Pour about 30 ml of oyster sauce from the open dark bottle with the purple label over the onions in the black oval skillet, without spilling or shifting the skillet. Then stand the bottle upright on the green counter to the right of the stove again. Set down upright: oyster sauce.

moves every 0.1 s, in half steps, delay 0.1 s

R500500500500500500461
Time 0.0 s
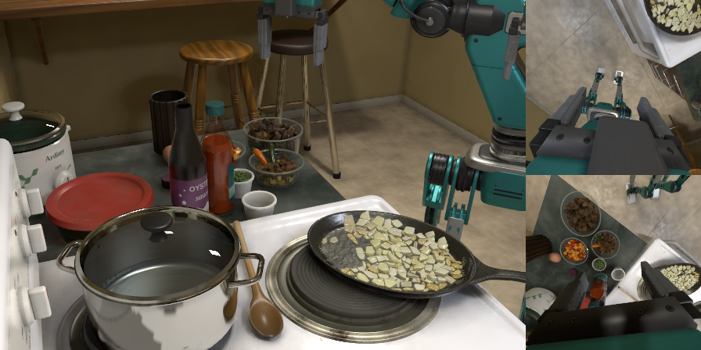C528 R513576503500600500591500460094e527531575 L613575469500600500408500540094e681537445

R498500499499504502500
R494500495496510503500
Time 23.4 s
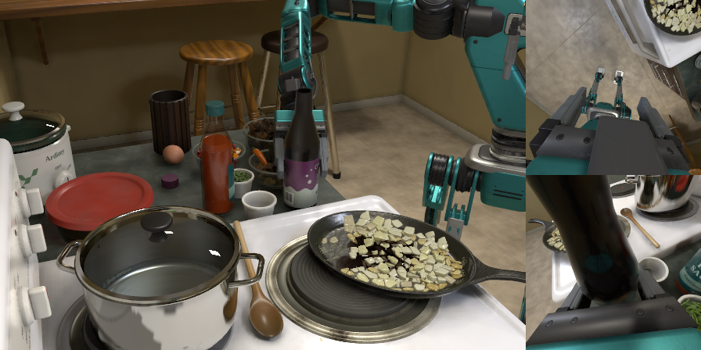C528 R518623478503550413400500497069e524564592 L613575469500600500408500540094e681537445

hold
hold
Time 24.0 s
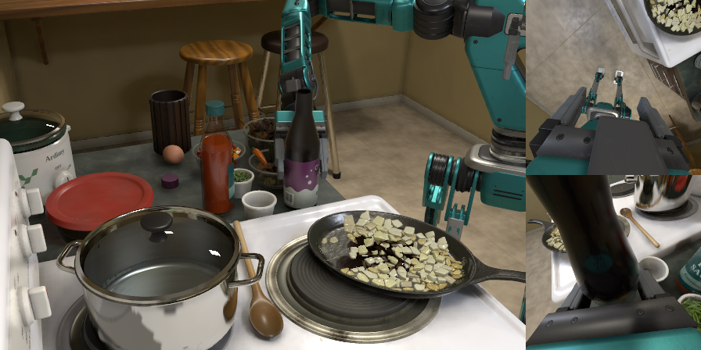C528 R519623478502550413400500497069e524564592 L613575469500600500408500540094e681537445

hold
R500500500500500500519
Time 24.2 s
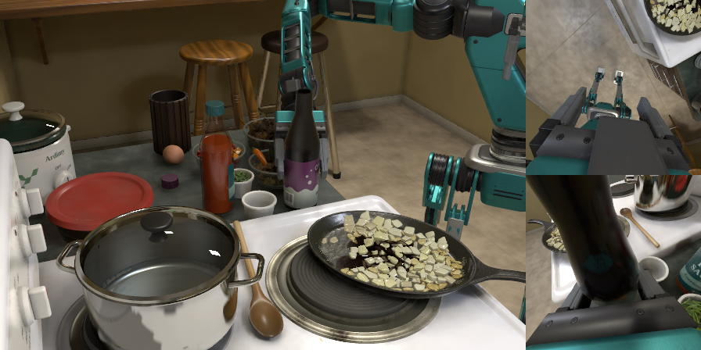C528 R519623478502550413400500497069e524564592 L613575469500600500408500540094e681537445

hold
hold
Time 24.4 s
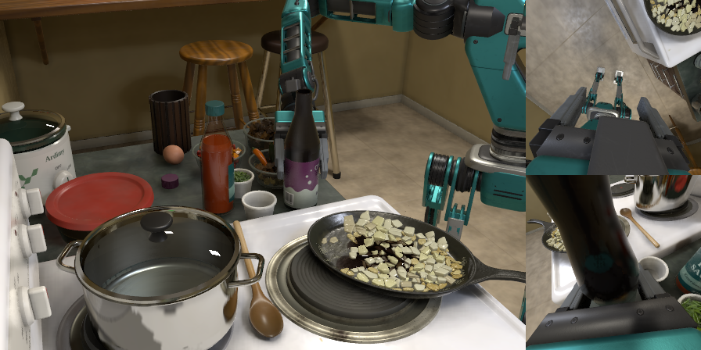C528 R519623478502550413400500498075e524564592 L613575469500600500408500540094e681537445

hold
R501502503
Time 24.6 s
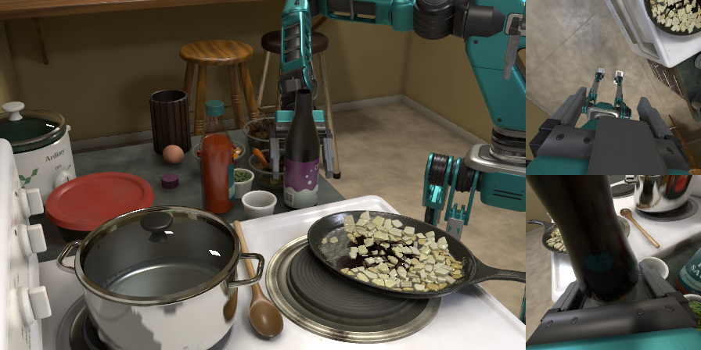C528 R519623478502550413400500497089e524564592 L613575469500600500408500540094e681537445

R500496509
R498488517
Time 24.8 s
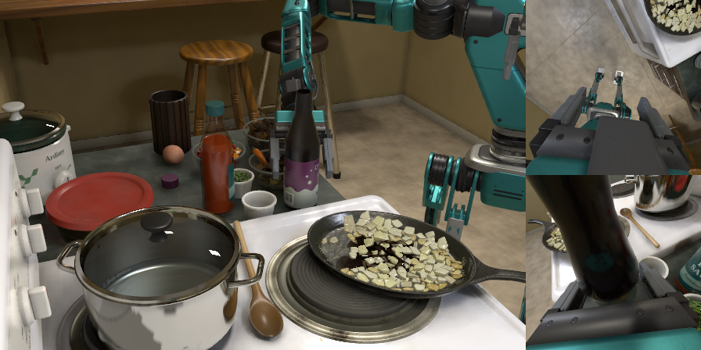C528 R519623478502550413400500497088e524564592 L613575469500600500408500540094e681537445

R499474530
R501458545
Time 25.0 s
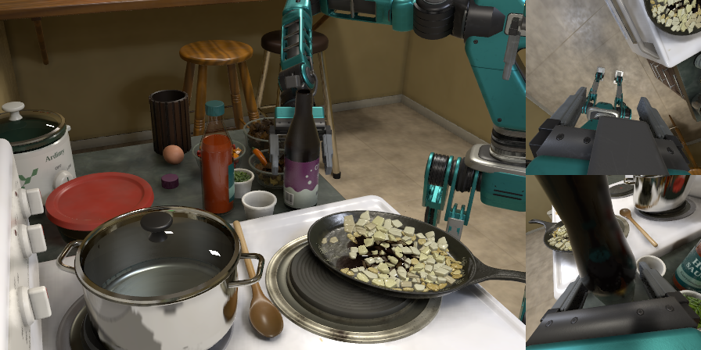C528 R518621480502550413400500498088e525563593 L613575469500600500408500540094e681537445

R499440553
R498426555
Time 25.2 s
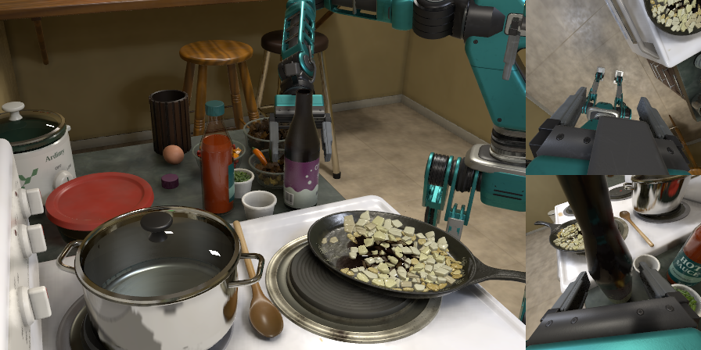C528 R518615486502550413400500498088e528560599 L613575469500600500408500540094e681537445

R499422548
R501426536
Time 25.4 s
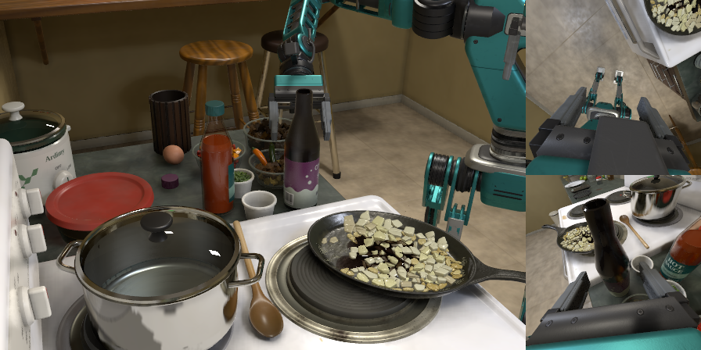C528 R518607492502550413400500498088e534558606 L613575469500600500408500540094e681537445

R499442521
R498462513
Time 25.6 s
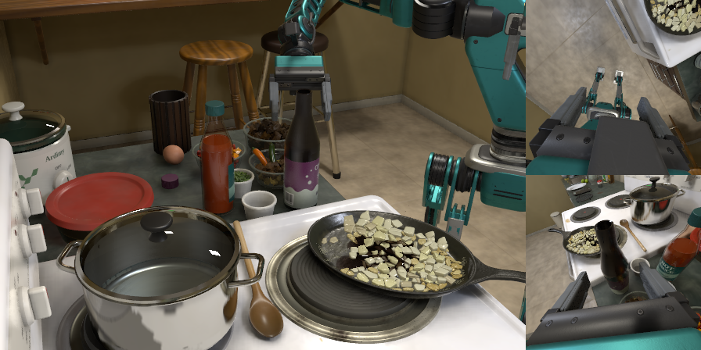C528 R518599496502550413400500498088e538556611 L613575469500600500408500540094e681537445

R499480506
hold
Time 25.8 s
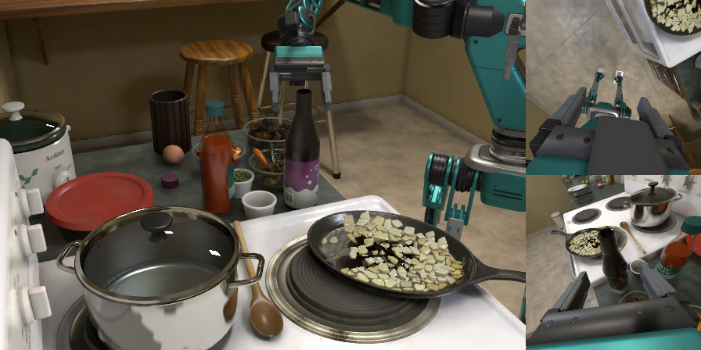C528 R518596497502550413400500498088e540555613 L613575469500600500408500540094e681537445

hold
hold
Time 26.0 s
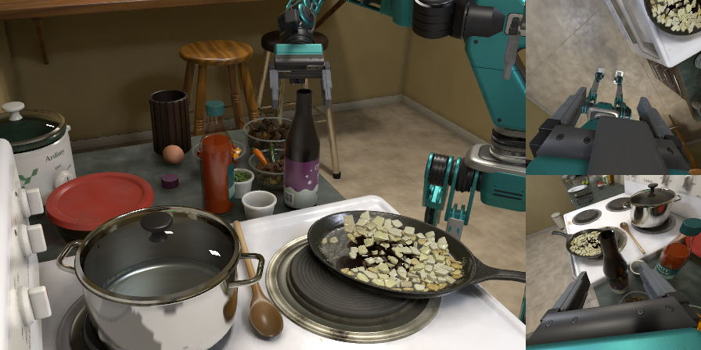C528 R518595497502550413400500498088e540555613 L613575469500600500408500540094e681537445

hold
hold
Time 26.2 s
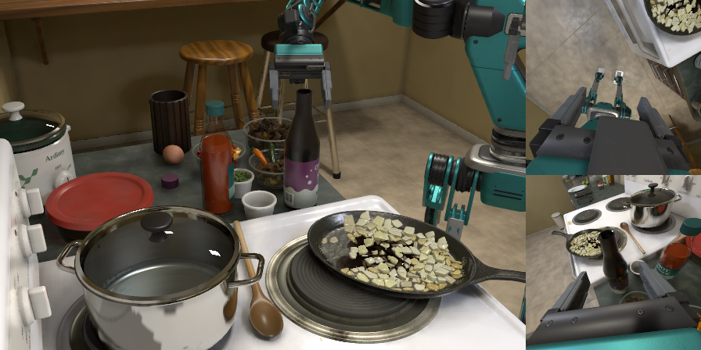C528 R518595497502550413400500497088e540555613 L613575469500600500408500540094e681537445

hold
hold
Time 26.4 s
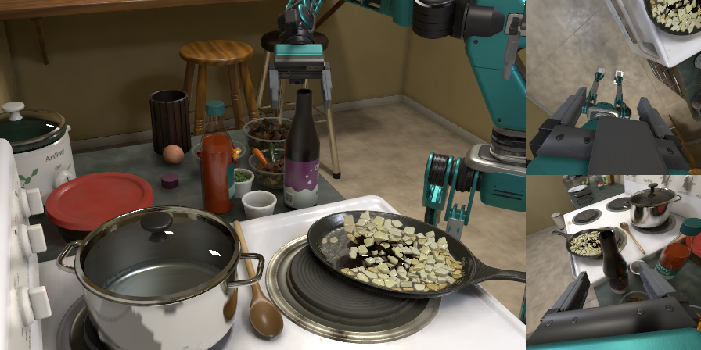C528 R518595497502550413400500497088e540555613 L613575469500600500408500540094e681537445

hold
hold
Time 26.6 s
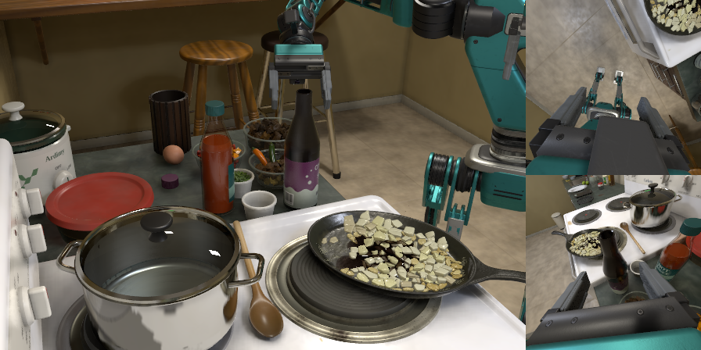C528 R518595497502550413400500497088e540555613 L613575469500600500408500540094e681537445

hold
hold
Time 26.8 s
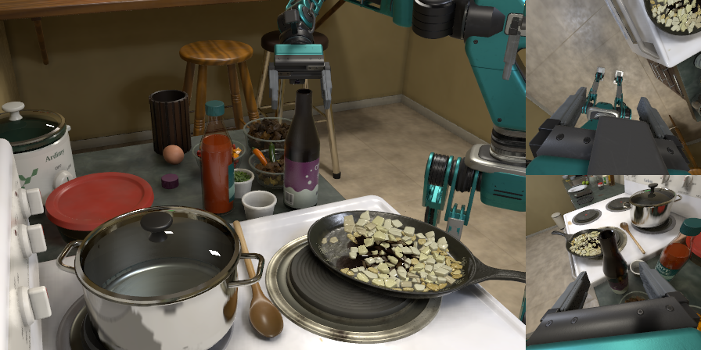C528 R518595497502550413400500497088e540555613 L613575469500600500408500540094e681537445

hold
hold
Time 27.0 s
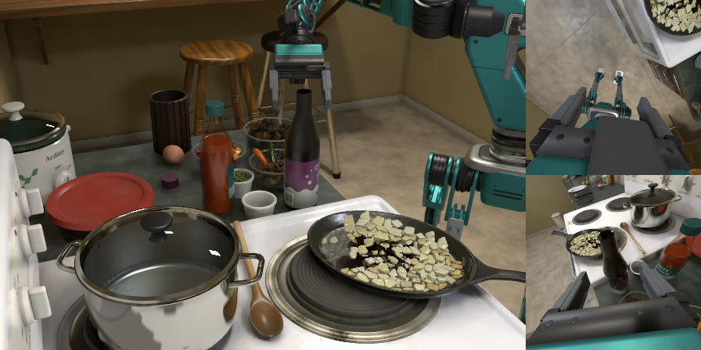C528 R518595497502550413400500497088e540555613 L613575469500600500408500540094e681537445

hold
hold
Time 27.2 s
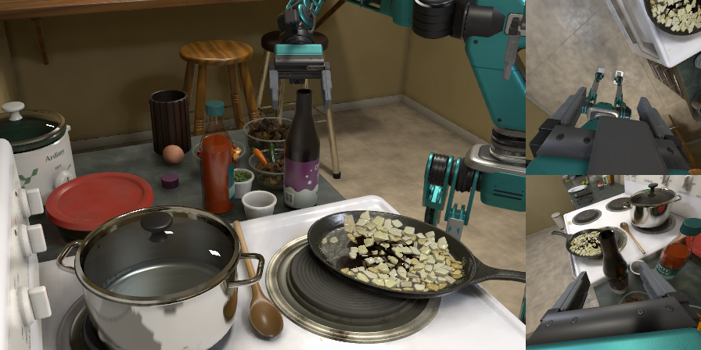C528 R518595497502550413400500497088e540555613 L613575469500600500408500540094e681537445

hold
hold
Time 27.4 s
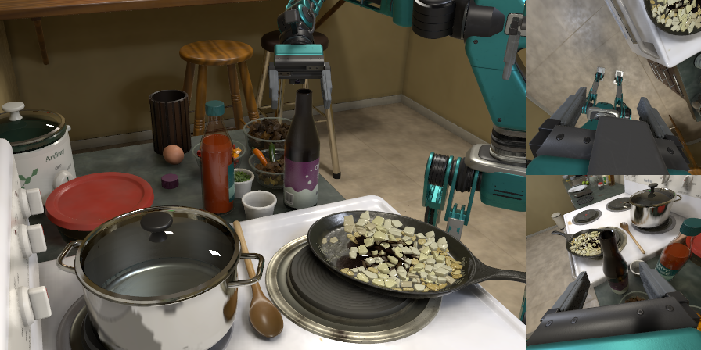C528 R518595497502550413400500497088e540555613 L613575469500600500408500540094e681537445

done
